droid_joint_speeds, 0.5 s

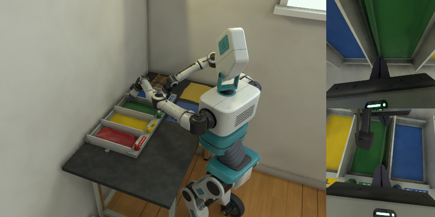R joints 109 2 -126 78 96 -41 53, 594 55 859, 42 22 -88, 42 -91 -3, 2. L joints 85 2 -93 27 68 -58 -119, 781 146 859, 55 10 -83, -42 89 -17, 2. Torso joints 304. Base. Camera -640 1130 2058, 59 -55 -60, -68 -74 1

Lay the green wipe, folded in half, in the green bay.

[-0.05, -0.03, 0.03, -0.02, -0.15, -0.10, 0.05, 0.98, -0.04, -0.12, 0.02, -0.21, 0.02, 0.05, -0.09, 1.00, 0.000, 0.000, 0.000, 0.000]
